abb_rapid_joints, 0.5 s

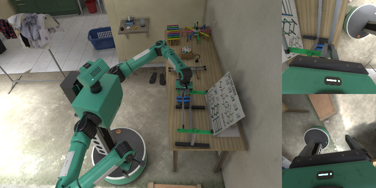R joints 110 77 -89 129 -74 103 -127, 405 -360 255, 0 0 -100, 0 -100 0, 110. L joints 109 44 -97 97 106 -95 -25, 591 226 263, -3 0 -100, -98 -20 3, 11. Torso joints 580. Base. Camera 706 -694 1340, -29 60 -75, 94 31 -11
T_ROB_R: MoveAbsJ [110.0,77.4,-89.2,128.8,-73.7,102.8,-126.7], vmax, fine, tool0;
T_ROB_R: g_MoveTo 110.0;
T_ROB_L: MoveAbsJ [109.2,43.6,-96.8,97.0,106.0,-95.4,-25.4], vmax, fine, tool0;
T_ROB_L: g_MoveTo 11.0;
Set_torso [580.1];
Set_base [0.0,0.0,0.0];

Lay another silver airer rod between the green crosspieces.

T_ROB_L: MoveAbsJ [109.0,44.4,-96.7,99.3,105.9,-95.0,-24.0], vmax, fine, tool0;
T_ROB_L: g_MoveTo 0.0;
Set_base [0.0,-0.1,0.0];
